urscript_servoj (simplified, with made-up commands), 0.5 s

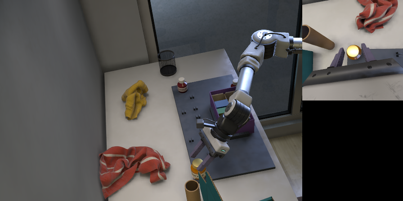R joints 45 94 -93 91 -124 63 63, 944 -14 83, 68 -8 -73, -12 -99 0, 52. Torso joints 562. Base. Camera 1277 730 1094, -21 -73 -65, -90 41 -16
servoj([0.7872, 1.6394, -1.6278, 1.5936, -2.1585, 1.1031, 1.1051])
rq_move(133)
set_torso([0.562])
set_base([0.000, 0.000, 0.0000])

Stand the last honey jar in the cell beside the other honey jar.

servoj([0.7876, 1.6350, -1.6310, 1.5930, -2.1649, 1.0983, 1.1063])
rq_move(182)
